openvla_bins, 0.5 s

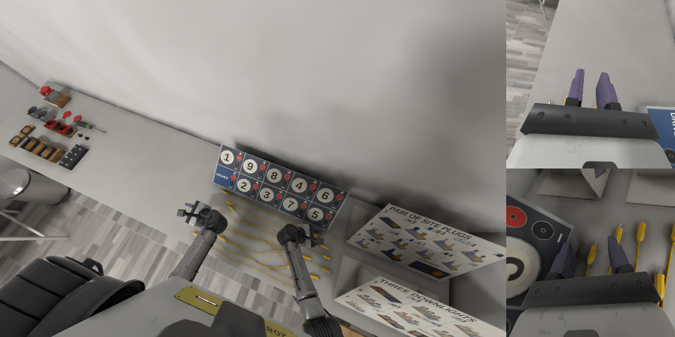R 301 312 814, 89 17 43, -1 93 -35, 53. L -284 178 763, -81 -14 56, 38 -86 33, 23. Base. Head 20 69. Camera 912, 0 -36 -93

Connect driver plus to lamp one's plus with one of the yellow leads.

129 135 132 128 129 130 67 128 128 128 128 128 128 62 128 128 128 128 128
